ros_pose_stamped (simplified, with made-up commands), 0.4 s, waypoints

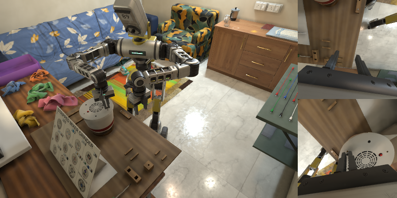R 484 -87 235, 0 0 -100, 62 -79 0, 8. L 480 120 244, 0 0 -100, -82 58 0, 51. Base. Camera 1123 347 927, -72 -20 -67, -24 97 -3
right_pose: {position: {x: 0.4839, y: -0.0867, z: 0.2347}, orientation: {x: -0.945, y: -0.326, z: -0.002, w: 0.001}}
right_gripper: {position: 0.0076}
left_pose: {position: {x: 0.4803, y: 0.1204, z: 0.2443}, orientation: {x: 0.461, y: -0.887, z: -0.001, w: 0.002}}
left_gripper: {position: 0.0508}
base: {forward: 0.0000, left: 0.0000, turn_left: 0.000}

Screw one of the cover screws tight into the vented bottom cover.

right_pose: {position: {x: 0.4840, y: -0.0874, z: 0.2252}, orientation: {x: -0.945, y: -0.326, z: -0.002, w: 0.004}}
right_gripper: {position: 0.0000}
left_pose: {position: {x: 0.4803, y: 0.1203, z: 0.2443}, orientation: {x: 0.461, y: -0.887, z: -0.001, w: 0.002}}
